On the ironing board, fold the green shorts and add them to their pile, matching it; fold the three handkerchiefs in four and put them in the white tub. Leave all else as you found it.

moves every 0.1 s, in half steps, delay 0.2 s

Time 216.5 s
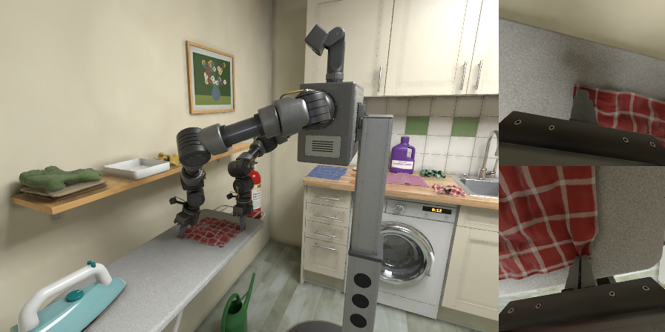C513 R492641529497600502543500590002e520544575 L424636511462591518543500590000e457530453

L526472492497500492500
R500502500 L539476482495500489515
L555476474494500487500
L569480469494500487509
L576482466495500489500
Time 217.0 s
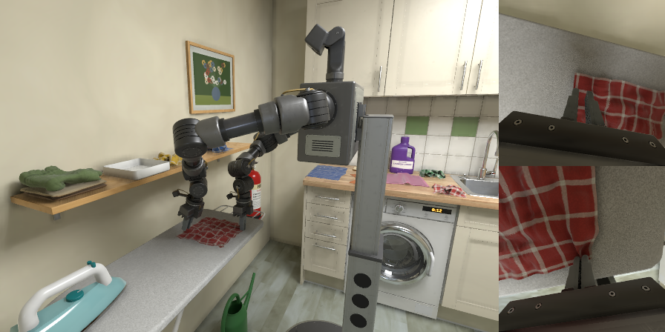C513 R492641529497600502543500590002e520544575 L434629508468594515543500590015e455523449

L578486465495500489508e499486481
L575490464494500487500
L570496468492500486504
L562502471492500486500
L559506473492500486504
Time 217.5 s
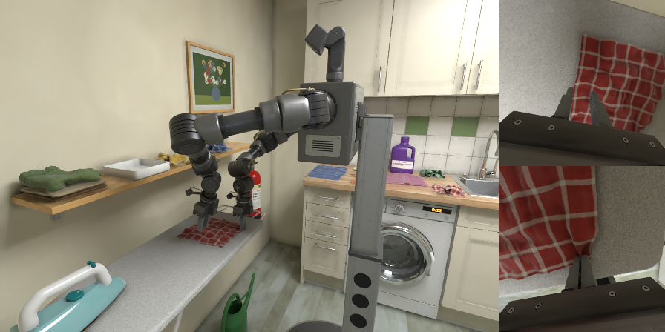C513 R492641529497600502543500590002e520544575 L454625499478597510543500590034e455520444

L558510474492500486500
L558514474492500486504
L555518474492500486500e502510503
L542514480495500489500
L519506492498500494500
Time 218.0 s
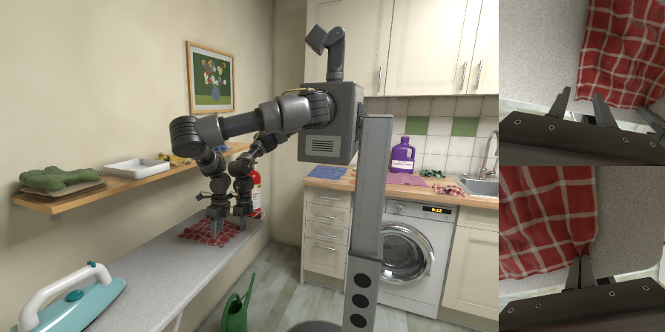C513 R492641529497600502543500590002e520544575 L469628492491600504543500590042e455523443

hold
L500500500
hold
L502512503499500498500
L506534505498500497500
L509544506498500497497
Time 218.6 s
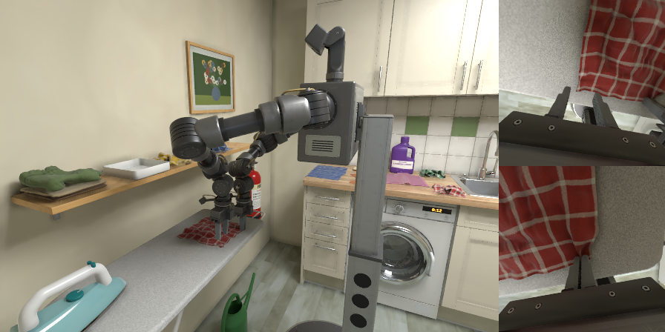C513 R492641529497600502543500590002e520544575 L472629491494600503543500590042e456524444

L508540504498500497500
L505532504
L503526500
L502518499
L500512500
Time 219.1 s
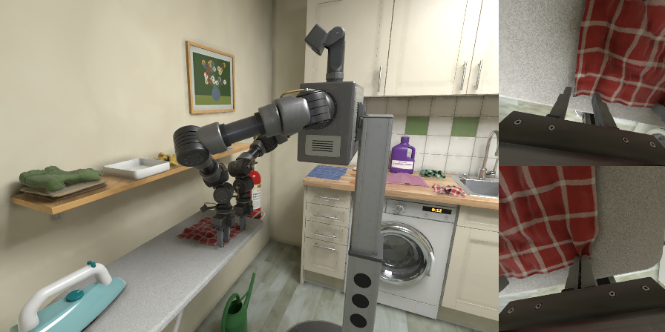C513 R492641529497600502543500590002e520544575 L474639492496600501543500590039e457531447

L500508500
hold
L500504500500500500496
hold
hold
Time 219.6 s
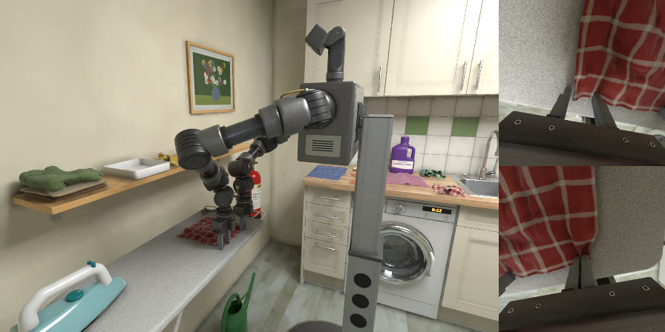C513 R492641529497600502543500590002e520544575 L474641492496600502543500590039e458532447

hold
L500502500499500498496
hold
hold
hold
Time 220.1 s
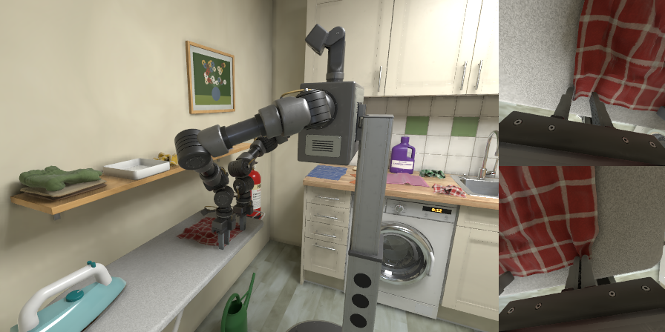C513 R492641529497600502543500590002e520544575 L474641492497600502543500590031e458532447

L500502497498500501494
hold
L499502498500500500500
hold
L500502497500500500496
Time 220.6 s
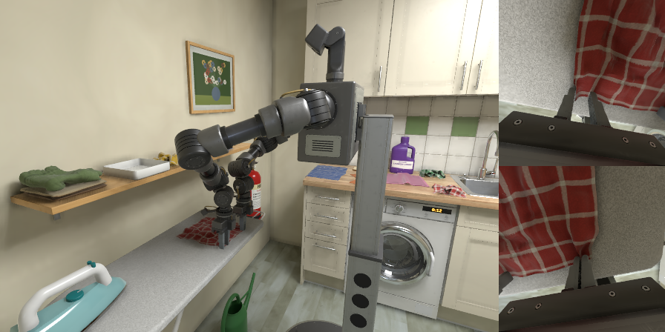C513 R492641529497600501543500590002e520544575 L474641492497600502543500590026e458532447

hold
hold
hold
L499502498498500501495
hold
hold
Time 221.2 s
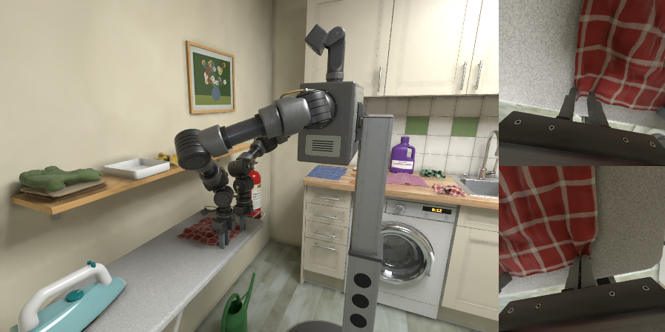C513 R492641529497600501543500590002e520544575 L474641492497600502543499590017e458532446

hold
L499502498500500500496
hold
hold
hold
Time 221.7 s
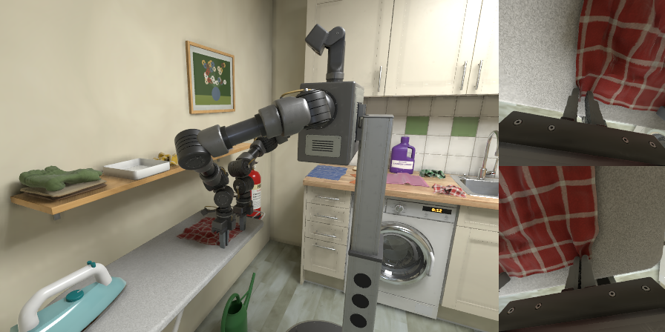C513 R492641529497600502543500590002e520544575 L474641492497600502543500590013e458532446

L499502498497500500493
L499502498497500500493
L500502497500500500500
L499502496500500500495
hold
hold
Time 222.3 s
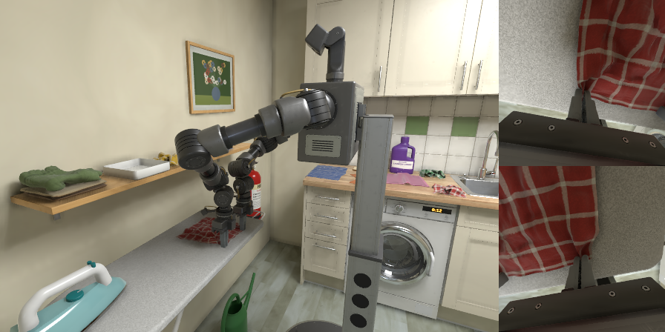C513 R492641529497600501543500590002e520544575 L474641492497600502543499590002e458533446

hold
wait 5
R500484503498500501500 L496486498501500502500
R496466505498500504500 L494466499503500500500
R495454506498500504500 L493452500504500499500e491462484
R495448506498500504500 L493448500504500499500
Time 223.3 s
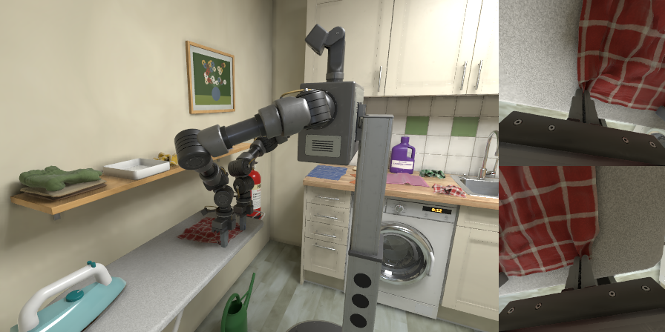C513 R491639529496600500543502590002e519542578 L474639492497600503544499590002e457530445

R495444506500500503500 L494444499504500502500
R495438506501500504500 L493438497502500503500
R495432506501500504500e485450518 L492432499502498503500
R495426506501500504500e480430514 L491426501502498503500
R495424506501500504500e481422511 L493424500503500505500
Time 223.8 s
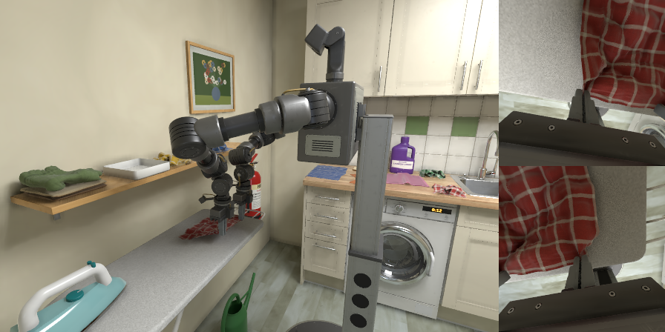C513 R490625530491600498543505590002e517533584 L472624493496600507544495590002e455519440

R496424505501500504500e485422506 L493424500503500505500
R496426505501500504500e487424506 L494426499502500503500
R496430505502500503500e490420500 L493430497502500503500
R496434505502500503500e494426502 L493434497502500503500
R496434505502500503500e497438500 L494436499
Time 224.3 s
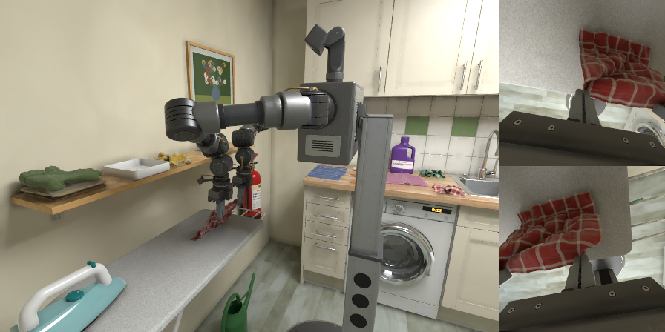C513 R488605530487599498542507590002e513512586 L471605493493599511544493590002e454506436

R499440506502502503500e499440498 L496440498500500503500
R499440506504502502500e500432497 L496440498501500504500
R499442506504500502500e501438494 L498442497
R500444503504500502500e503450498 L498444497500498503500
R500446503502500503500e504454499 L498446497501498504500
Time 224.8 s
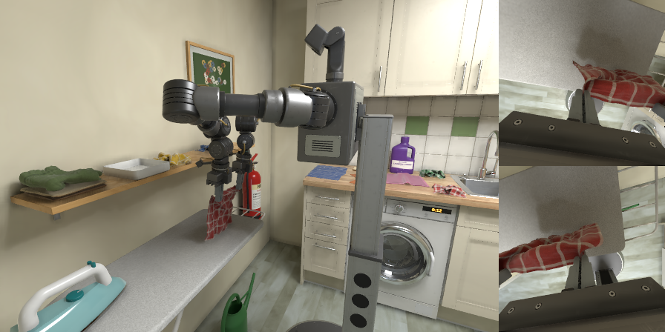C513 R488589531484599499542508590002e512496585 L470589494490599514544492589002e455494433

R501450504502500503500e507450495 L496450498501500504500
R499468506e505462497 L498468497
R501488504
hold
L496500498
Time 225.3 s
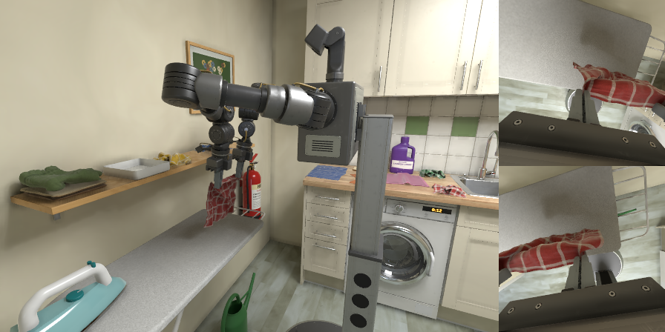C513 R487578531481598500541508591002e514487585 L469577494488598515545492589002e457486432

hold
hold
hold
hold
hold
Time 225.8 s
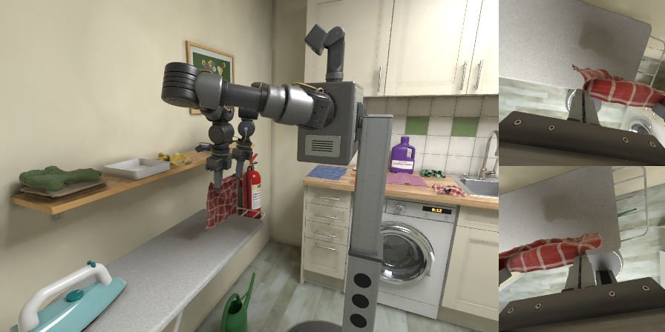C513 R487578531481598500541508591002e514487585 L469578494488598514544492589002e457486432

hold
hold
hold
hold
hold
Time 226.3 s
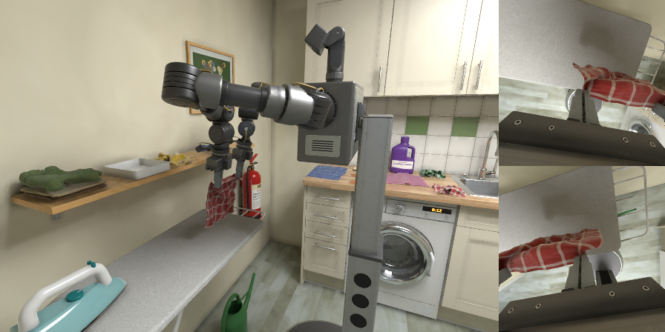C513 R487578531481598500541508591002e514487585 L469578494488598514544492589002e457486432

hold
hold
hold
hold
hold
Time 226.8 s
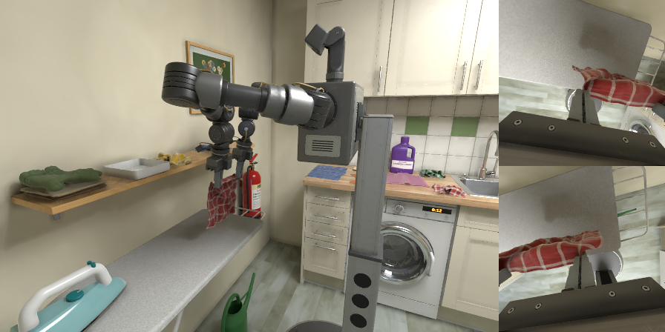C513 R487578531481598500541508591002e514487585 L469578494488598514544492589002e457486432

hold
hold
hold
hold
hold
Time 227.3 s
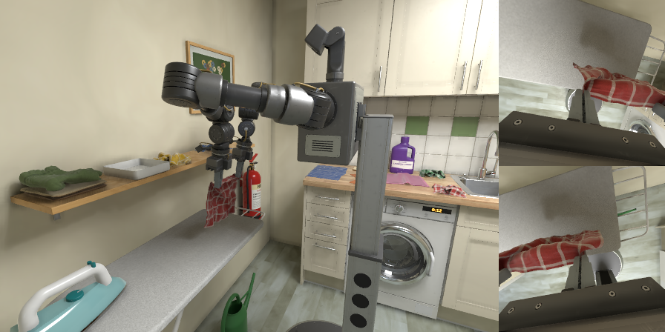C513 R487578531481598500541508591002e514487585 L469578494488598514544492589002e457486432

hold
hold
R515528497500502497500 L513528491497498500500
R529558489499502496500 L527558483495498496500
R529568489498500494500 L527568483497500495500
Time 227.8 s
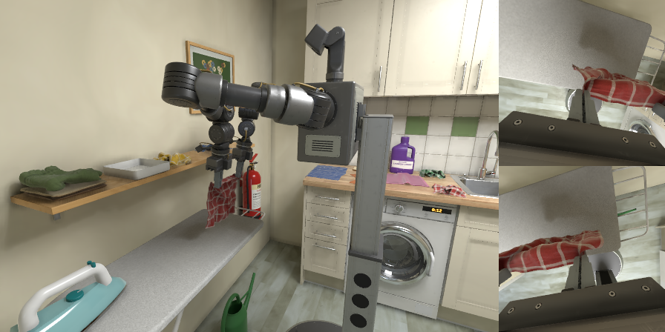C513 R488580530482598500542508590002e513488584 L470580493488598514544493589002e456488433

R521562492498500494500 L520562486497500495500e494544509
R515552497498500494500 L512552489497500495500e496534508
R508542501499500496500 L507544493497500495500
R499532506 L497534500499500498500
R488526511503500500500 L486526505500500503500
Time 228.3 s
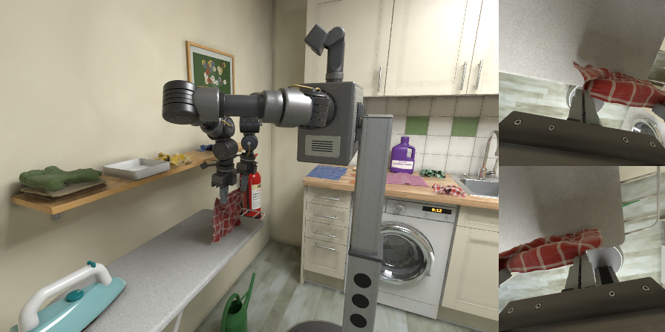C513 R493595528487599498542508590002e512500583 L475595491493599511544493590002e455499435

R477522516502500503500 L474520508501500504500
R468518520503502505500 L465518513502500506500
R463516524503502505500 L460516516
R460516523503500505500 L458516517502498506500
R461516525505500507500 L460516516503498508500
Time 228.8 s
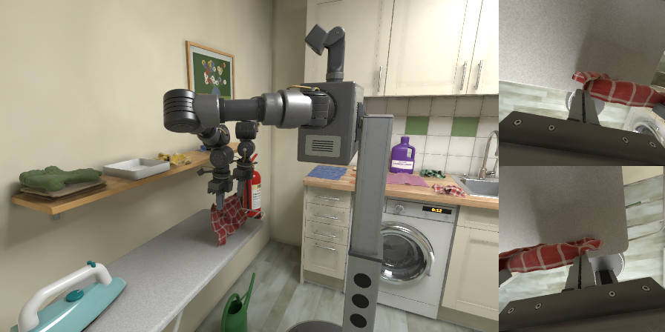C513 R487601531484599499542507590002e512504584 L468601494491599513544493589002e454504435

R463516524506500508500 L460516516503500510500
R463516524507500510500 L460516516503500510500
R460516523507500510500 L458516517505500511500
R458516524507502510500 L458516517505500511500e500510503
R458516524505502511500 L457516516504498512500
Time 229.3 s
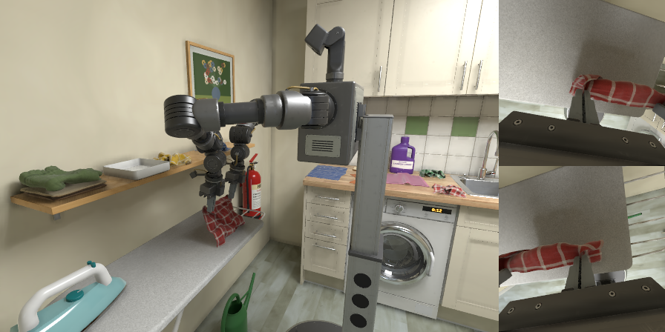C513 R476605536477597503541507591002e512507583 L458605499483597516545493589002e454508436

R460518523505500511500 L457518516503498510500
R461518525505500511500 L459518519504500509500
R463520524507500510500e503528498 L461520518505500511500
R466522521507500510500e504532499 L462522515504500512500
R465524520505502511500e504534499 L463524514504500512500
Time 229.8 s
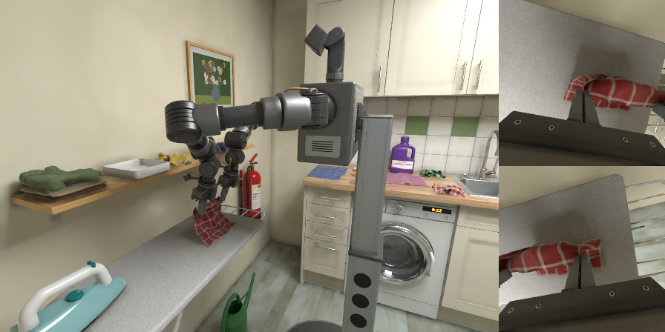C513 R465610541468595507540507591002e512512582 L447610504475595520545493589002e454512438

R463524521505502511500e506538501 L463524514504498509500
R466526521506500508500e505536497 L463526514504498509500
R468526520506500508500 L463526514505500511500
R468528520505500511500e505532494 L466530514505500511500
R469526519505502511500e508538497 L468528510505498511500
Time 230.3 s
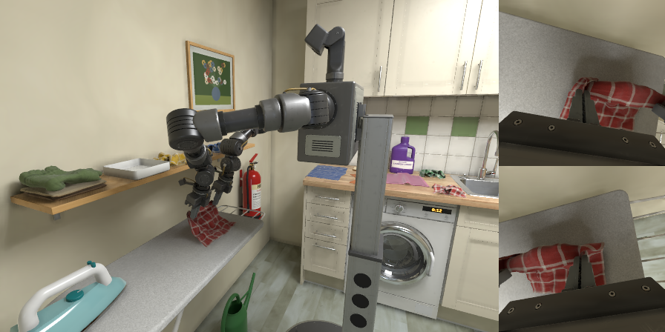C513 R456617546461591511540506591002e513521581 L438617509467591524546493589002e455518440

R480516514505502507500e506528498 L479516505
L491504501500500503500
hold
R502500503
R504502502500500500500 L501500494
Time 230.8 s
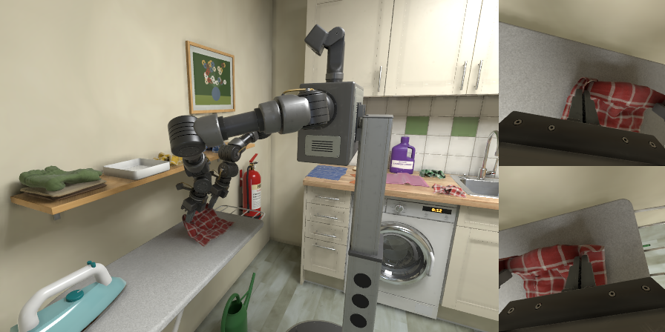C513 R452621548456589513540506591002e514526581 L434621511463589526546493588002e455522441

R518512495495498496500 L515510490501500494500
R535520487490498493500 L529522482501502487500
R540524484487498492500 L534526479501502484500
R540524484486496490500 L535524480501502484500
R540524484486496490500 L535524480500504483500
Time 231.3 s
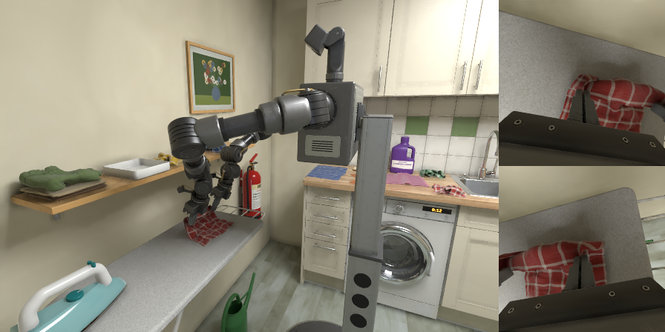C513 R457625545459591506539511592002e515529584 L439625508470591528547489588002e456524438

R537524486486498490500 L532522480500504483500
R535522487484498492500 L529522482502502482500
R535522487483496493500 L527522483503502480500
R532522487481498491500 L526520482506502481500e506506484
R531520488481498491500 L526518484506502481500
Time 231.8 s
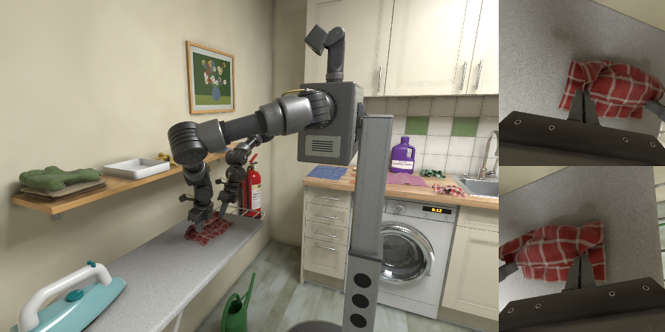C513 R467631541467594492537521591002e519534592 L448631504486594530547479586002e458527434

R532520490481498491500 L526518484505502479500
R531520488480496492500 L524520483505502479500
R527518490480496492500 L523520484506502481500
R526516492483498493500 L520516486505502482500
R517510496489500495500 L512510489502502489500
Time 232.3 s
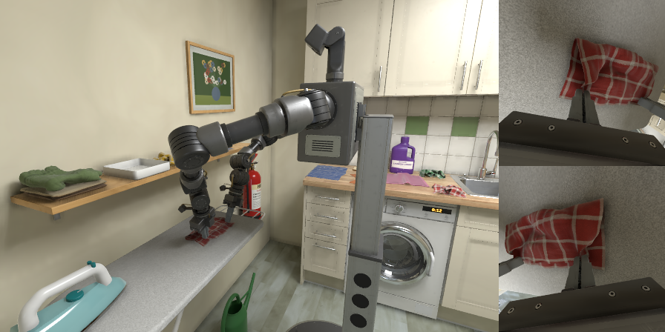C513 R475636537474593474536534587002e523540599 L454636501504593536544466583002e459529430

hold
hold
hold
hold
R501500504502500499510 L499498498500500500510
R502500506 L498498497
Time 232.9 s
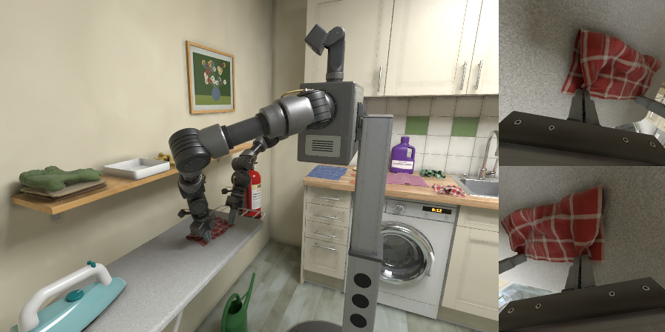C513 R476638536476592469537538585002e525541600 L456638500509592538543462582002e460530429

L498500497
hold
R500498500500500500503 L500500500
R501498502 L499498498
R502500503500500500507 L498498497500498500510
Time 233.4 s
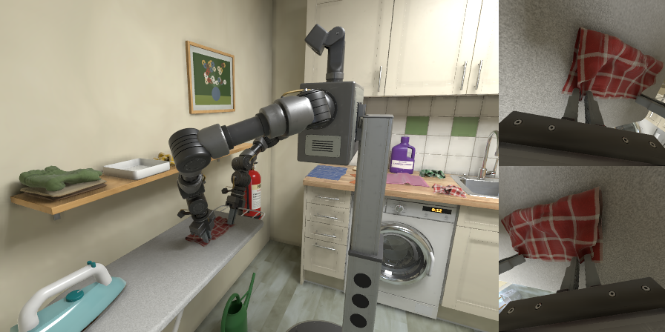C513 R477638537477592470537537585015e524541601 L456638499509592538543462582012e460530429

R503500505 L499500496
R506498508500500500504 L497498492500500500514
R506494513 L494494487
R508488519500500500504 L489486481500500500504
R512482524e504478529 L490482475
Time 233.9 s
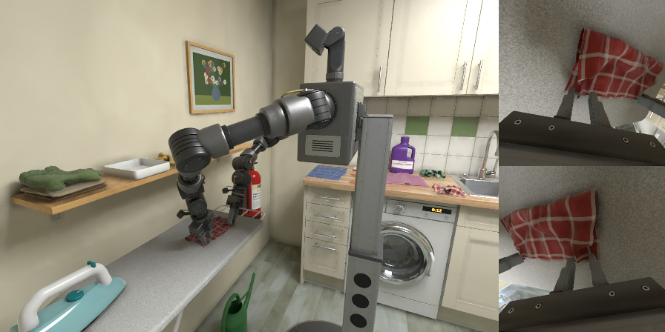C513 R478637538477592470537537585026e525541603 L455637498509592538543462582026e460530428

R514472530503500500505 L488472476498500501505
R514460534507500503500 L489462478495500506500
R515446538510500503505 L486446480495500511505
R515432546511502502500 L487432482495500511500
R512440538508502501500 L488440486496498508500
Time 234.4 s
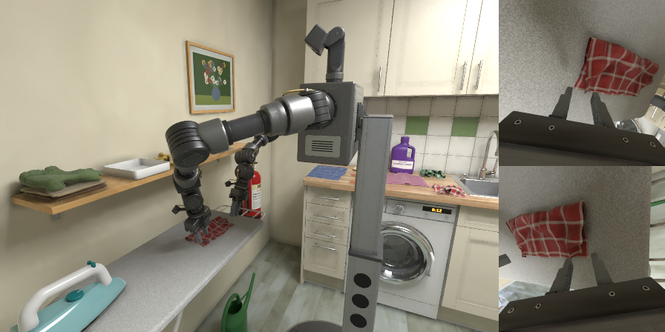C513 R481628547475593474537534587040e526533612 L452628491505593535544466583040e460523421

R507470520504500499500 L494470495
L499494498
hold
hold
hold
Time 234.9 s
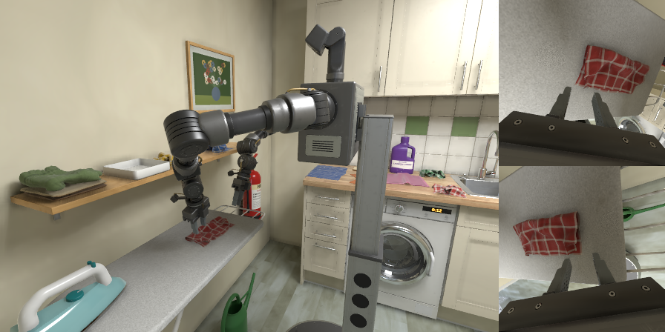C513 R483620552475594478537531588040e526526616 L450620490501594534545469584040e461518418

R511490522504500499500 L509500530496502501500e486496539
R518480543508502501500 L517500559490502503497
R518476553510502500500 L519498575488502504500
R519476555510502500500 L520500574488500504500
R519474551510502500500 L520500569488500504500
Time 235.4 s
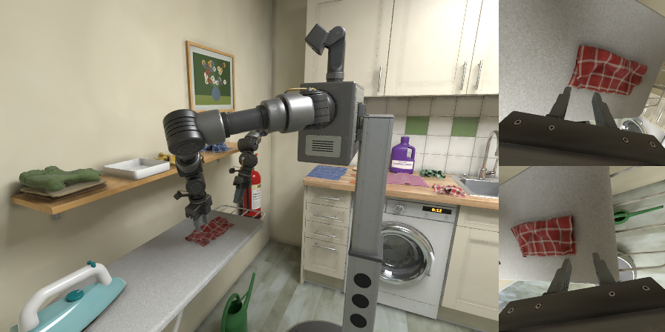C513 R485617559474595483538526589040e528522620 L453620499500596528546475585038e457517430

R518472546510502500500 L519500565488500504500
R517472544512502499500 L521498564491502504500
R516472547512502499500e508462519 L522500565491502504500
R517470549510500500500 L525502570490500503500
R519468551508500501500 L526504575490500503497e509500604
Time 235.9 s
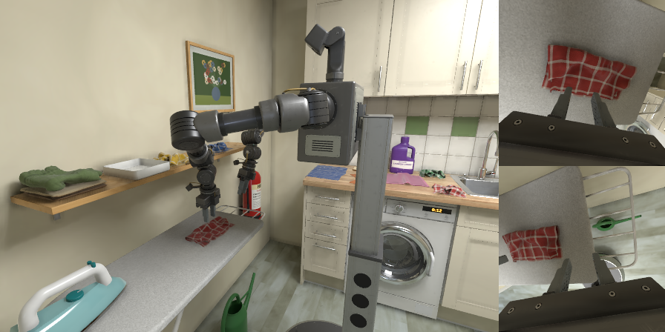C513 R490610572474596493539518590040e531514627 L458620517497598518547485587037e454519454

R517464552510502503500 L528510578491502504497
R517462552510502503500 L530514577491502504497
R516462547510502503500 L528518571491500504500
R516464543510502503500 L525520563491500504500
R515466538510502503500 L521522551492500503500
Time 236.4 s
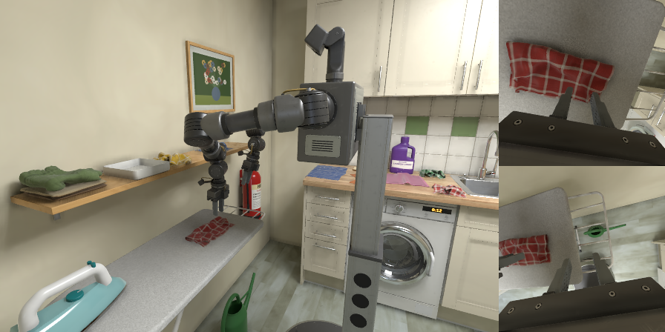C513 R494600586471596501540511591040e537505634 L464623538495599509548494588034e459521481

R513470532510502503500 L515524536493502505500
R510470525508502501500 L508528521
R508474519507502503500 L505530511498500501500
R508476514507502503500 L502532506
R506480513506502501500 L502534503
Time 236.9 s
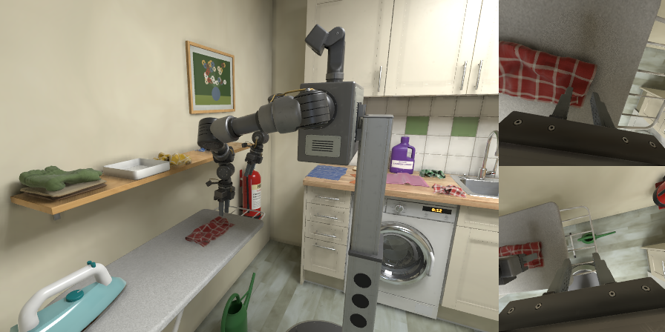C513 R497592594468594509541506591040e540498638 L468630547492600504548500587034e466527494

R503488508e498482497 L501522502
hold
L500500500
hold
hold
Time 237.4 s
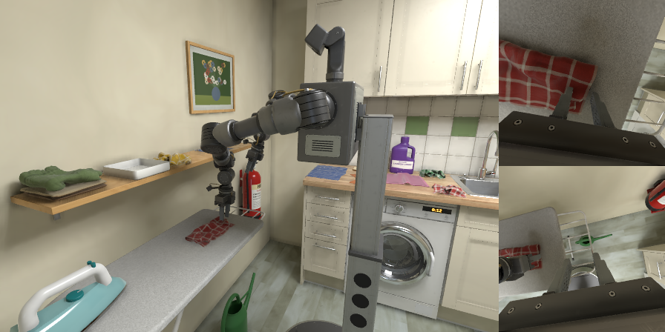C513 R498589596468594511542504591040e540494637 L468635547492600504548500588034e468530496

hold
L501516502500500500503
L501530502
L501528502
L500518500
L500510500
L500506500
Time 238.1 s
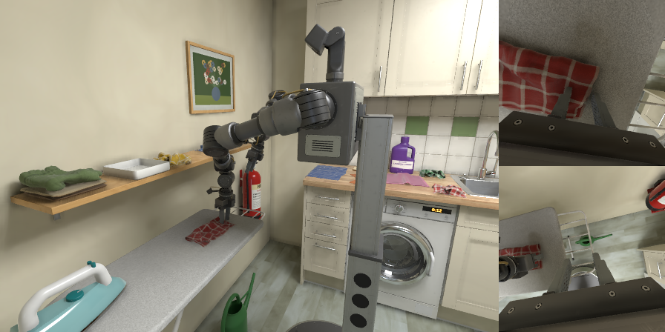C513 R498589596468594511542504591040e540494637 L468640548493600504548500587037e469534497

L500504500500500500495
hold
hold
hold
L500504500502500499495
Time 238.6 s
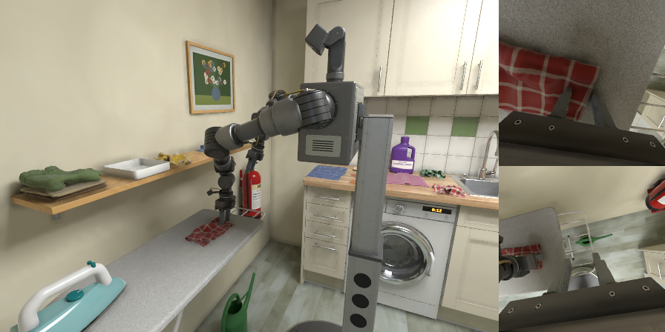C513 R498589596468594511542504591040e540494637 L468641548492600504548501588032e470534497

hold
L500504500500500500497
L499504498
L499504498503500500495
L499504496
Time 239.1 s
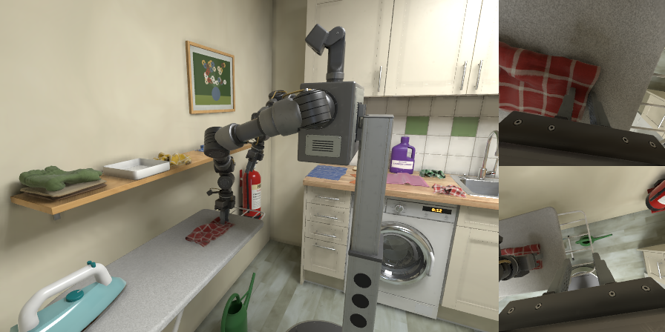C513 R498589596468594511542504591040e540494637 L468641548492600503548501588025e470534497

L499504496500500500497
L498504494
L498504494500500500496
L498504494
L497504495502500499493
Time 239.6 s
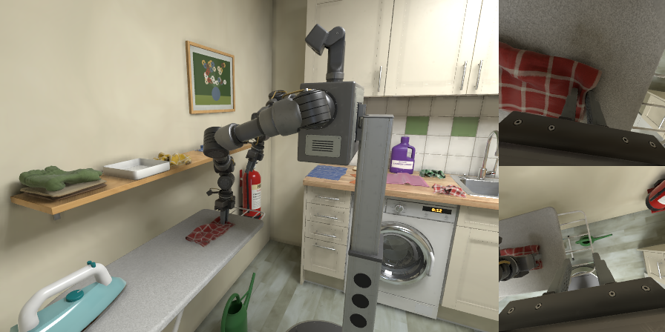C513 R498589596468594511542504591040e540494637 L468641547492600504548501588013e469534496

L496504491500500500493
L495504489
hold
hold
hold
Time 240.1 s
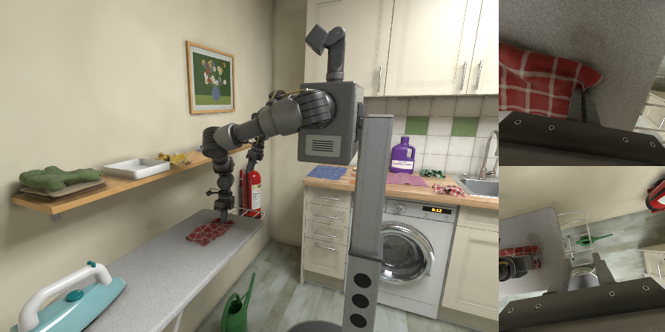C513 R498589596468594511542504591040e540494637 L467641545492600504548500588004e468534494

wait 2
L494480492510502493500
L494454487522502487500e455464429
L490442485527502483500e451460410
R499498496 L492446481527502483500
L489452478527504483500
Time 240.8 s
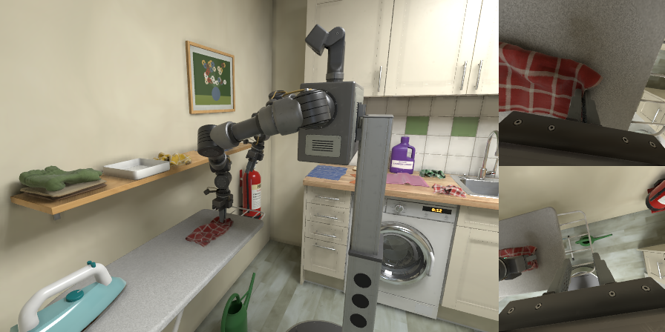C513 R498589596468594511542504591040e540494637 L466635544498599514549489586004e461529482

L485454476530504484500
L482460471532502482500
L478466462532502482500
L477474457532504482500
L476478456531504481500
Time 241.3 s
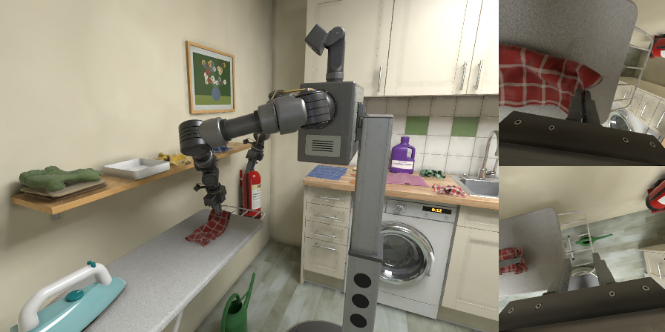C513 R498589596468594511542504591040e540494637 L463623537513591540547459578004e456526454

L475484454531504481500
L473490455530502484500
L474498452528502485500
L474504452524502485500
L475512454522502487500
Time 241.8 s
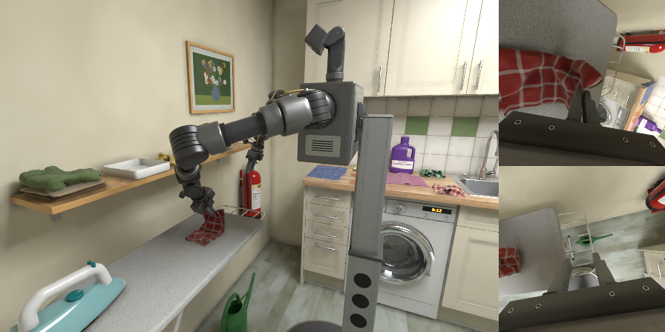C513 R498589596468594511542504591040e540494637 L456618525527573563541432561004e459530433

L476516458521502488500
L478520462514502492500
L480524465507500495500
L481532467
L485536472502500499500
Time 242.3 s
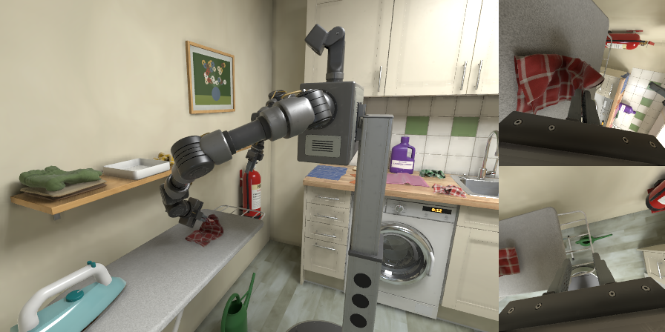C513 R498589596468594511542504591040e540494637 L449622513535558573535419547004e462537428

L491524484
hold
hold
hold
hold
